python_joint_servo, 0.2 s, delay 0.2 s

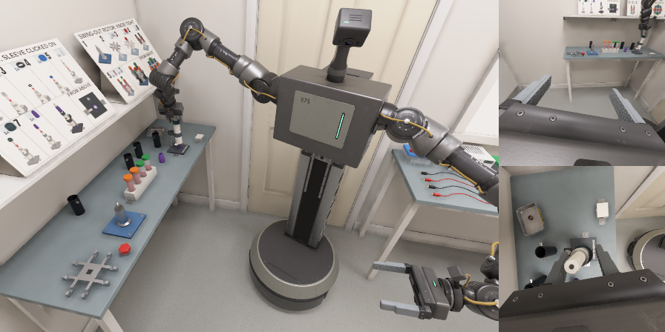R joints -4 118 -41 103 -64 8 64, 168 -729 184, -36 -22 -91, -53 85 0, 50. L joints 36 74 -47 97 -27 47 -138, 511 350 230, 31 -93 -20, -94 -27 -20, 110. Torso joints 742. Base. Camera 972 235 828, -67 -42 -61, -55 83 4
right.servo_j([-0.076, 2.051, -0.722, 1.802, -1.110, 0.138, 1.124])
right.gripper.move(0.050)
left.servo_j([0.624, 1.283, -0.815, 1.686, -0.468, 0.817, -2.408])
left.gripper.move(0.110)
torso.move(0.742)
base.move(0.000, 0.000, 0.000)

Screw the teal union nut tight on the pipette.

right.servo_j([0.160, 2.169, -1.084, 2.078, -0.713, -0.236, 0.370])
left.servo_j([0.622, 1.285, -0.814, 1.689, -0.466, 0.816, -2.407])
